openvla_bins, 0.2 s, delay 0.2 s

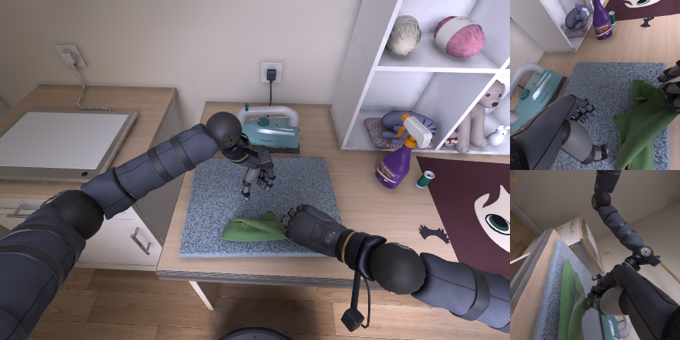R 83 134 545, -18 9 98, -89 -45 -12, 0, tips 15 40 126, 21 53 126, 4 49 126, -12 47 122, -27 49 110. L 5 57 646, -9 84 53, -71 32 -63, 57, tips 16 -11 124, 21 -83 125, 4 -83 125, -13 -83 122, -27 -85 109. Base. Head 0 50. Camera 1368, 0 -64 -77

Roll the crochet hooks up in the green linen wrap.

128 128 128 128 128 128 0 128 128 128 128 128 128 128 128 128 128 128 128 128 128 128 132 131 128 134 146 141 145 128 128 128 128 128 128 128 129 128 128 128 128 128 128 128 128 128 128 128 128
